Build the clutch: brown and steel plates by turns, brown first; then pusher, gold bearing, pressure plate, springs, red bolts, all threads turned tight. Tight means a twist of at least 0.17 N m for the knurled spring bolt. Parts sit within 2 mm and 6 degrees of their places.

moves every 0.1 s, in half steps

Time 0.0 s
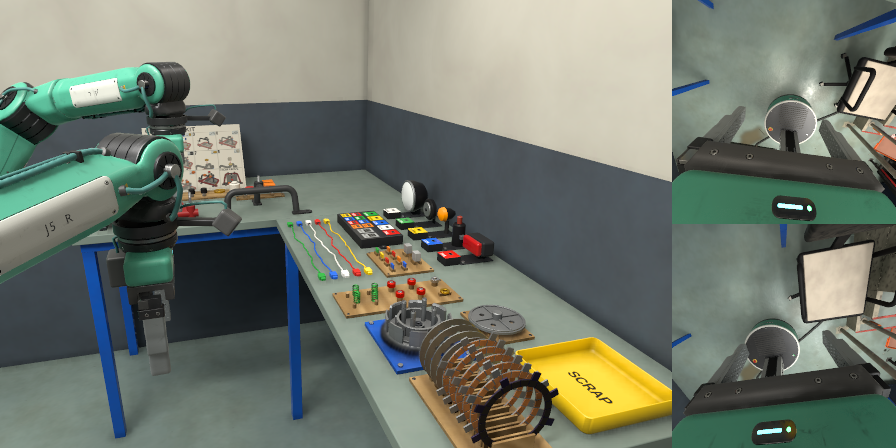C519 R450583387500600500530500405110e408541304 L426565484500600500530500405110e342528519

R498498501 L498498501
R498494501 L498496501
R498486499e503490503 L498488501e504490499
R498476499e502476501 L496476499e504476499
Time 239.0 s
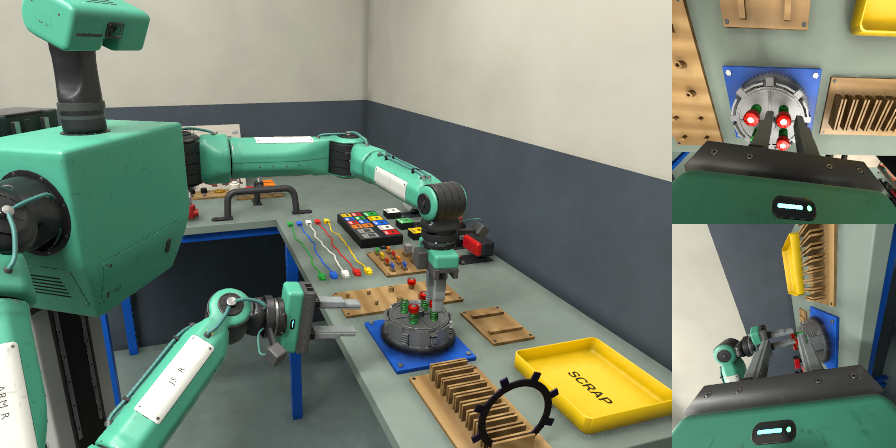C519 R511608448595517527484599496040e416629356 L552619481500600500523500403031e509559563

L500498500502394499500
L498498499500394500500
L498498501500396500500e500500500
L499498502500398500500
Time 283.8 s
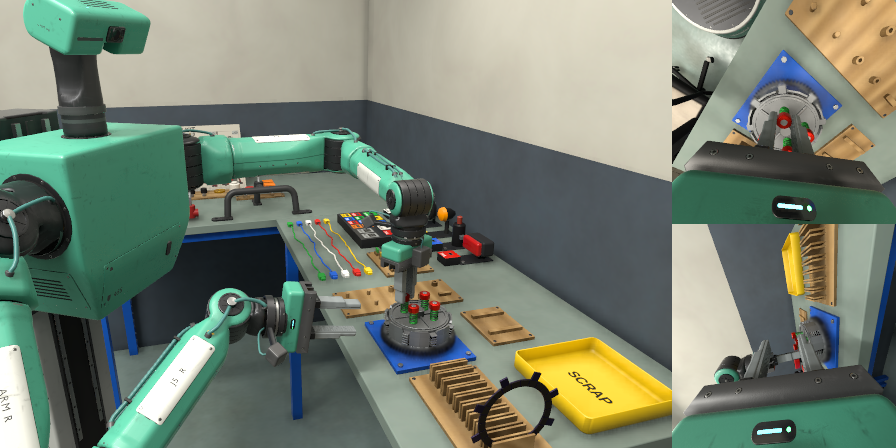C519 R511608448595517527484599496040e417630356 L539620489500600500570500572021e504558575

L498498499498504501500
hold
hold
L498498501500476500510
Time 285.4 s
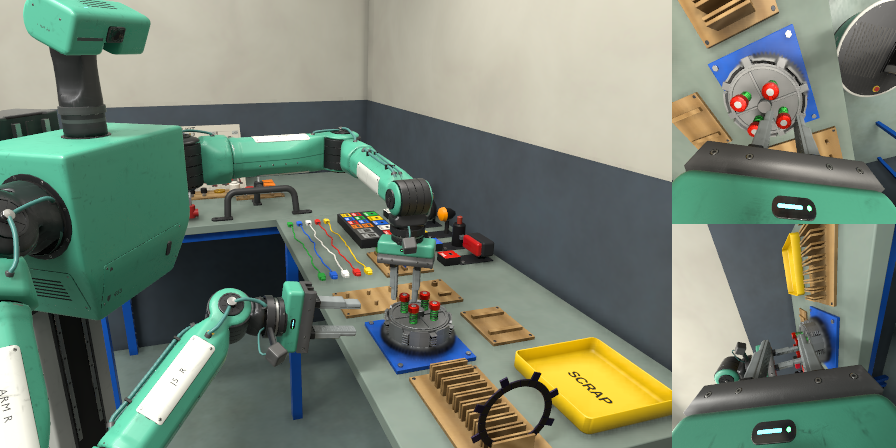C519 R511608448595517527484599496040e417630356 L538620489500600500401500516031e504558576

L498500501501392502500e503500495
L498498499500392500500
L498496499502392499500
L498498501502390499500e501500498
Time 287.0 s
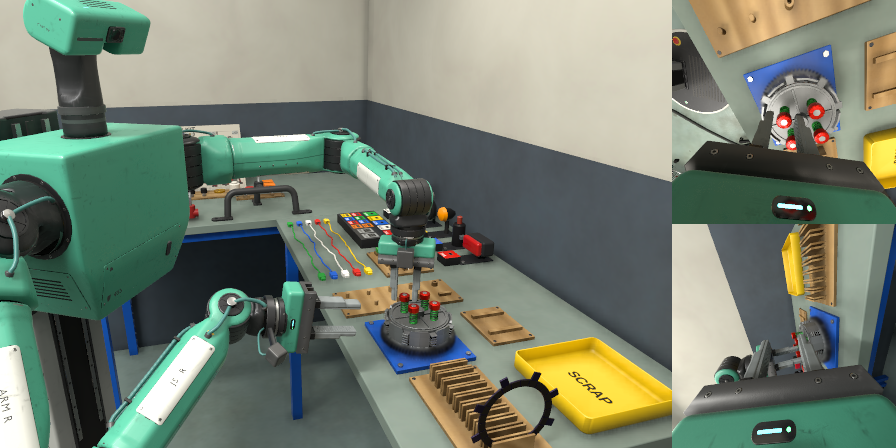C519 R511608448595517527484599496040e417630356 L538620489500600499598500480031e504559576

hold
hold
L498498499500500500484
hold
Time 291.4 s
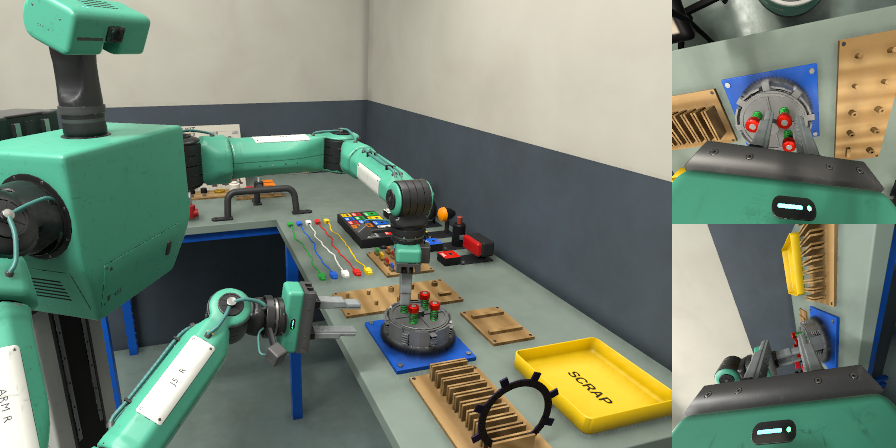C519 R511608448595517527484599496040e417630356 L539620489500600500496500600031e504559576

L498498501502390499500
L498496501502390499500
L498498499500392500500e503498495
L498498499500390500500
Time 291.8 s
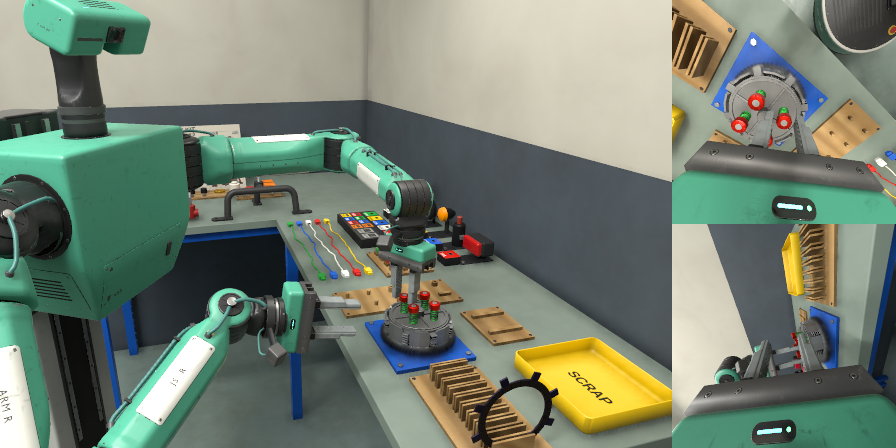C519 R511608448595517527484599496040e417630356 L539620489500600500423500564031e504558576

L498498501500392500500
L498498501500392500500e501502498
L498498501500390500500
L498498499501390502500
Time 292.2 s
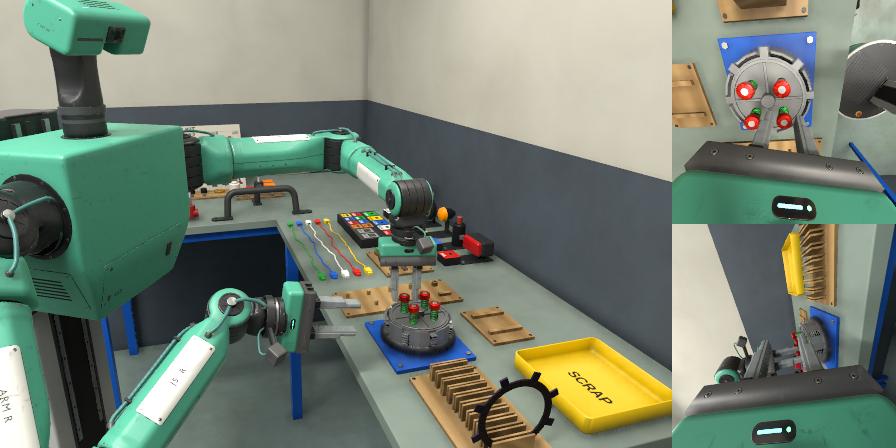C519 R511608448595517527484599496040e417630356 L538620489500600500401500486031e504558576

L498498499501392502500e503500495
L498498499502392499500
L498498501502392499500
L498498501500390500500e501500498
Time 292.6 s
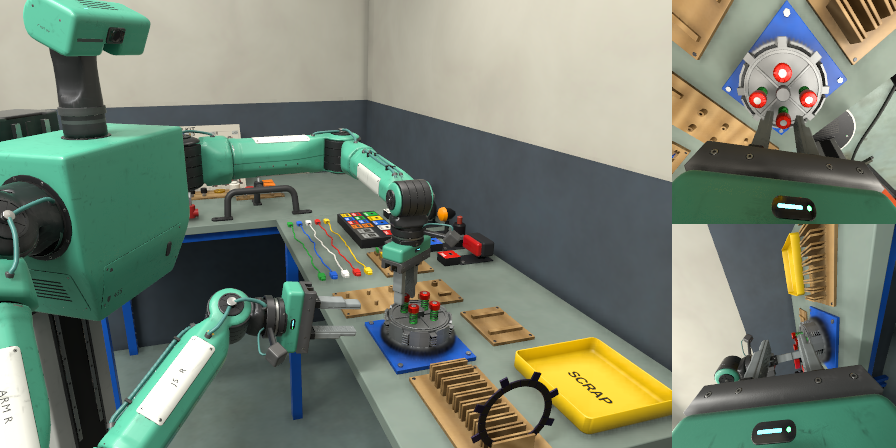C519 R511608448595517527484599496040e417630356 L539620489500600500444500417031e504559575

L498498501500392500500
L498498501500392500500
L498498501500392500500e501500498
L498498499500390500500
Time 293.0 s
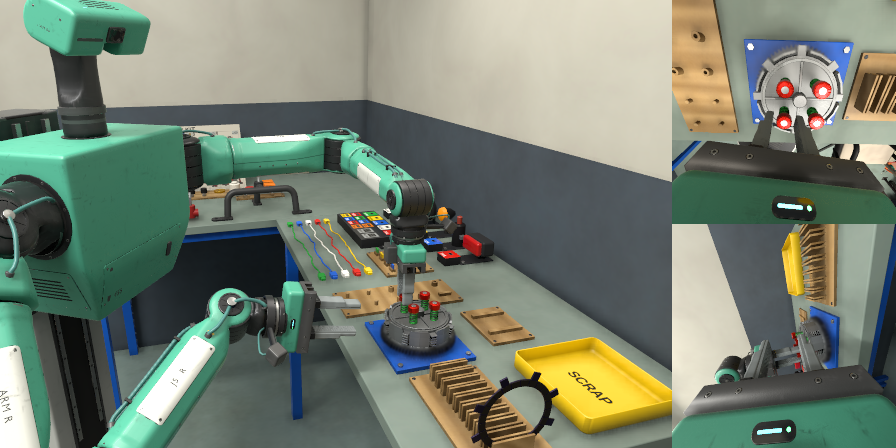C519 R511608448595517527484599496040e417630356 L539620489500600500513500401031e504559576

L498498499500390500500
L496498501500392500500e501500498
L498498501500392500500
L498498499500394500500
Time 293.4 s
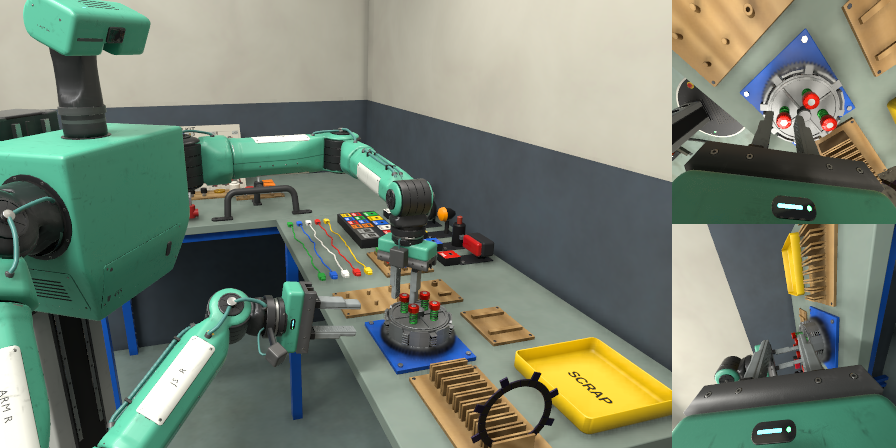C519 R511608448595517527484599496040e417630356 L539620489500600500582500443031e504559576

L498498499500414500500
L498498501500438500500e501496498
L498498501500468500500
L498498501502490499500
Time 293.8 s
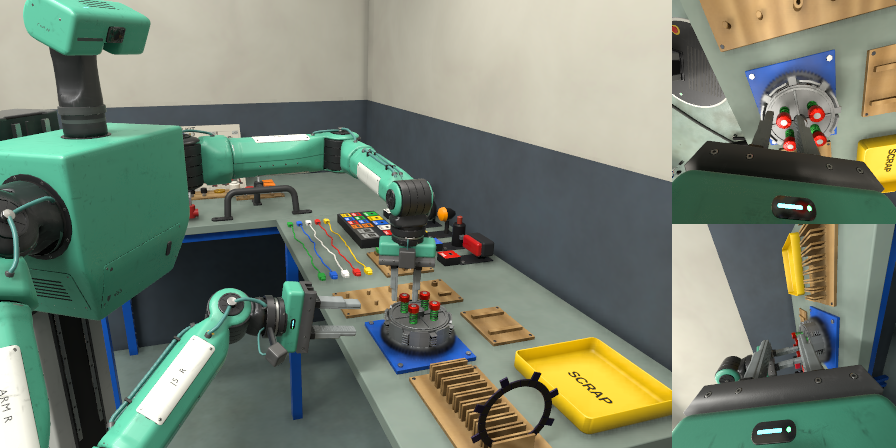C519 R511608448595517527484599496040e417630356 L539620489500600499599500488031e504558576

hold
hold
L498496499500500500484
hold
hold
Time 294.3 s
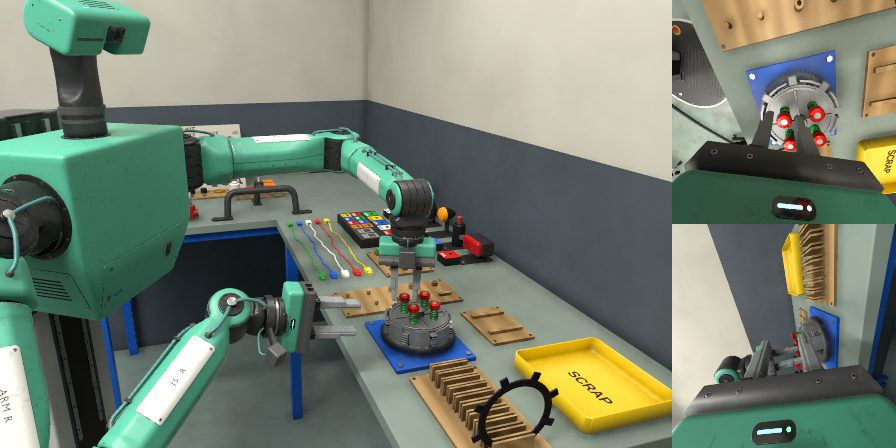C519 R511608448595517527484599496040e417630356 L538620489500600500599500489031e504558575

hold
hold
hold
hold
hold
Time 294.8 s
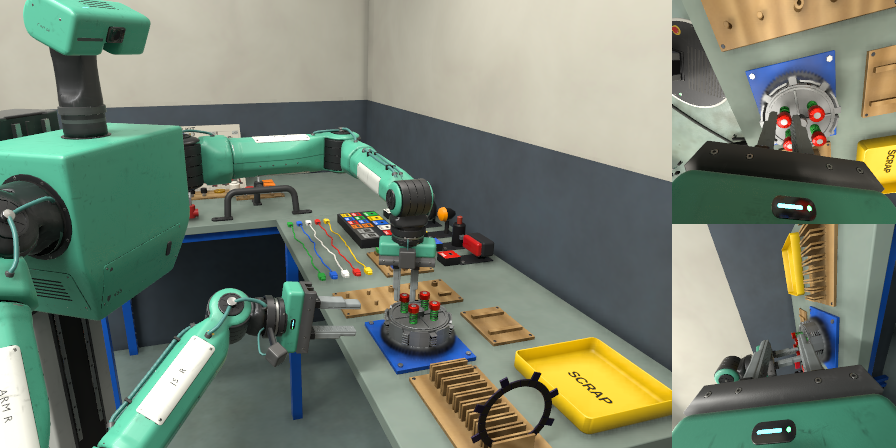C519 R511608448595517527484599496040e417630356 L538620489500600500599500489021e504558575

L498500501500504500493
L498500501500524500504
L498500501500548500500
L498500501498576501500
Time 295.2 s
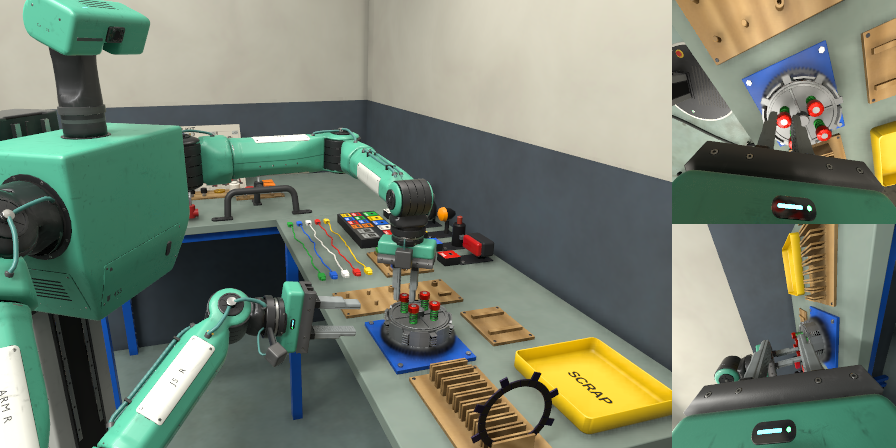C519 R511608448595517527484599496040e417630356 L538620489500600500596500471021e504559575

L498500501498598501500e501498498
L498500501499606498500
L498500501499608498500
L498500501500610500500
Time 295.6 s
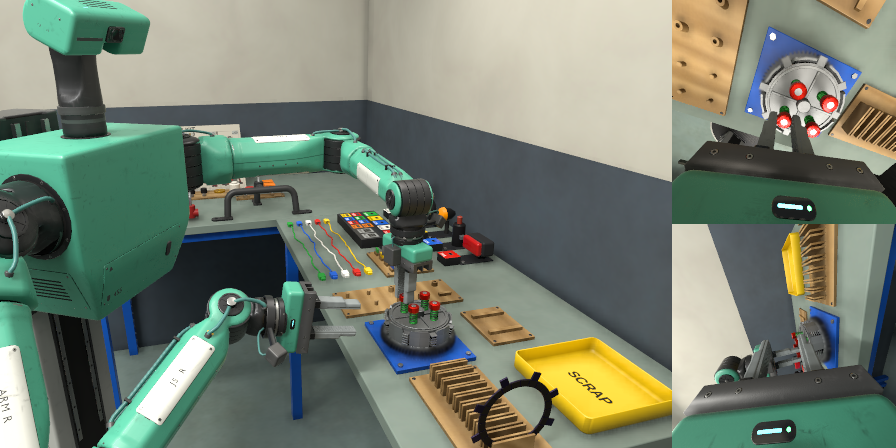C519 R511608448595517527484599496040e417630356 L538620489500600500538500407021e504559576

L498500501500610500500e503496495
L498500501498608501500
L500500500498610501500
L499500498500608500500
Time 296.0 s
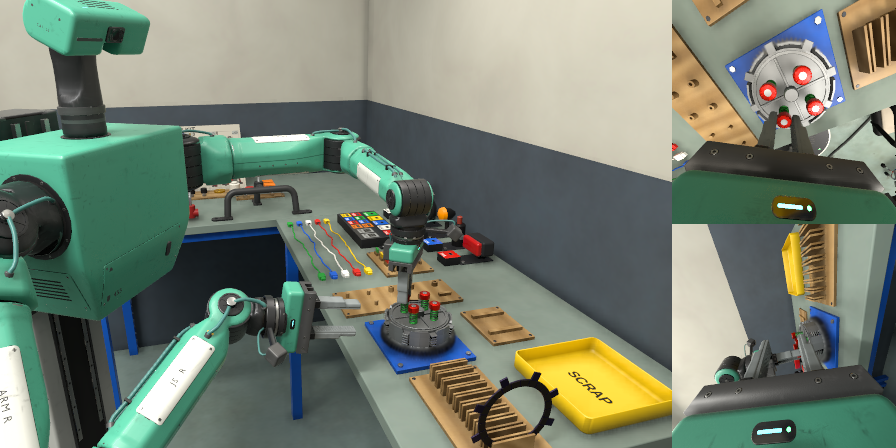C519 R511608448595517527484599496040e417630356 L538620489500600500457500410021e504559576

L499500498500608500500e503498495
L499500498500610500500
L498500499498610501500
L498500499498608501500e501500498
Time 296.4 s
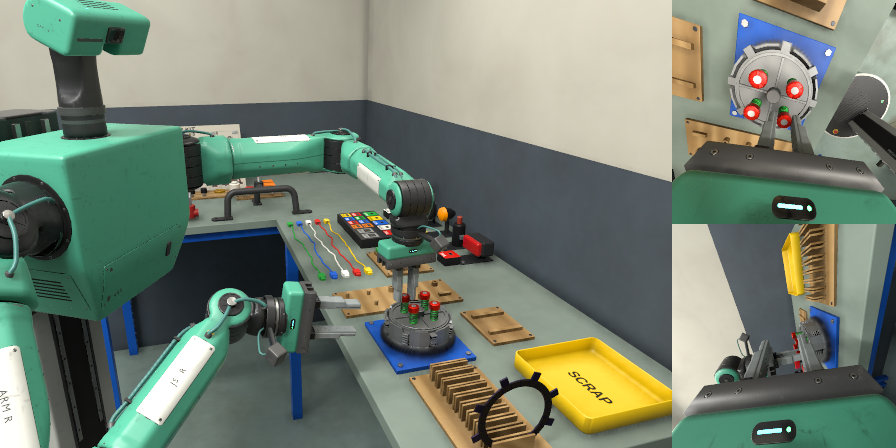C519 R511608448595517527484599496040e417630356 L538620489500600501404500472021e504559575

L498500499498608499500
L498500499498608499500
L498500499500610500500e501502498
L498500499500610500500
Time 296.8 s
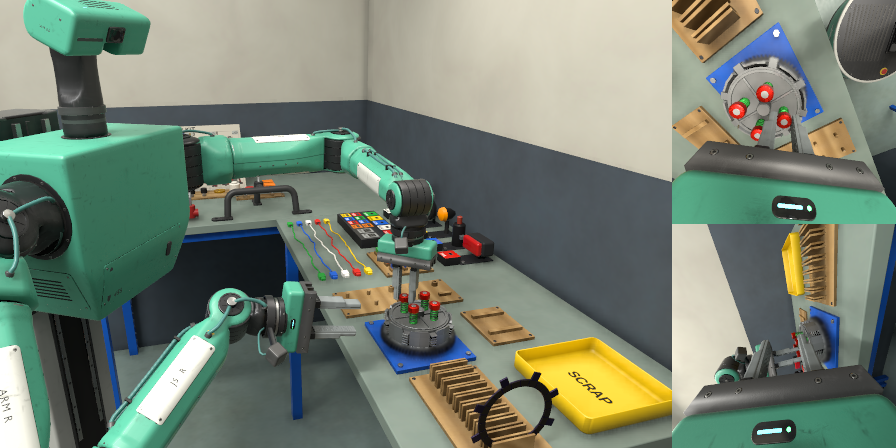C519 R511608448595517527484599496040e417630356 L539620489500600500410500543021e504558575

L498500499500608500500
L498500499500610500500e501498498
L498500499498610501500
L498500499498608501500
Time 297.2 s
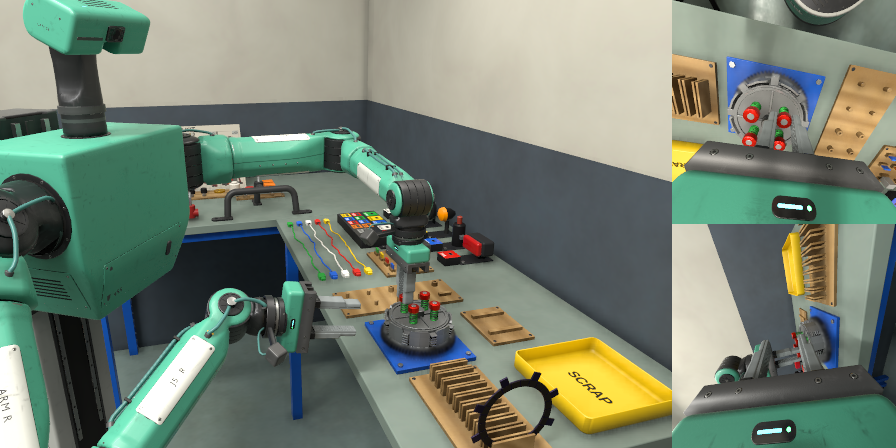C519 R511608448595517527484599496040e417630356 L539620489500600500471500596021e504558575

L496500499498608501500e501502498
L496500499498610499500
L496498499498606499500
L496498499500586500500e501500498
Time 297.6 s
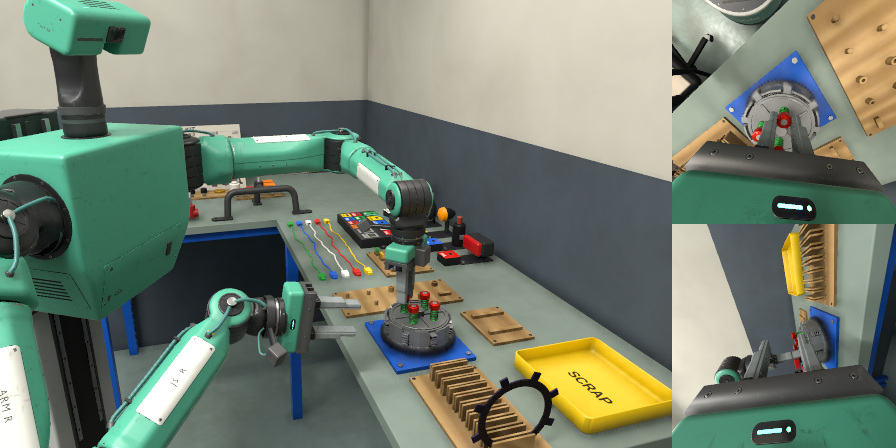C519 R511608448595517527484599496040e417630356 L539620489500600500557500582021e504558576

L496498499500562500500
L496498499500534500500
hold
hold
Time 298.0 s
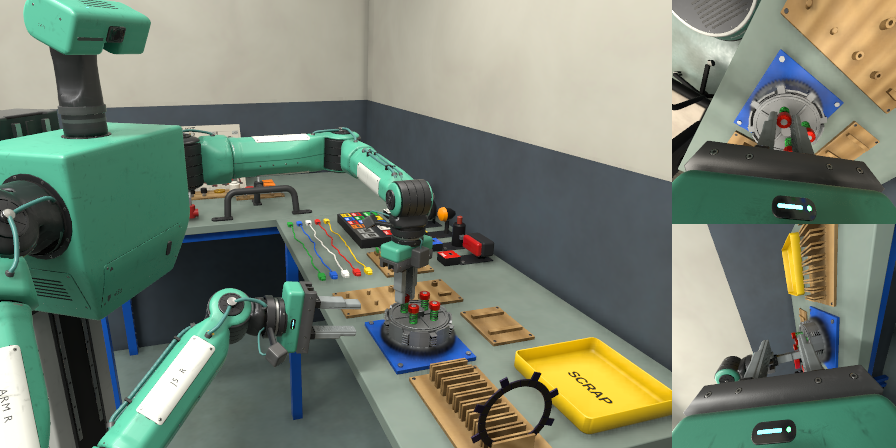C519 R511608448595517527484599496040e417630356 L539620489500600500573500568021e504558576

L496498501500476500510
L496498501500448500500
L498498501500422500500e503498495
L498498499500402500500
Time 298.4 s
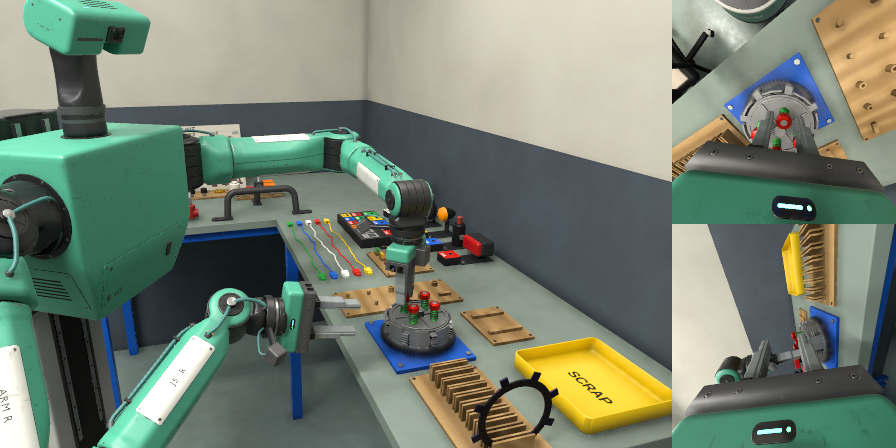C519 R511608448595517527484599496040e417630356 L539620489500600500536500593031e504558576

L498498499500392500500
L498498501500392500500e503500495
L498498501501390502500
L498498501500390500500
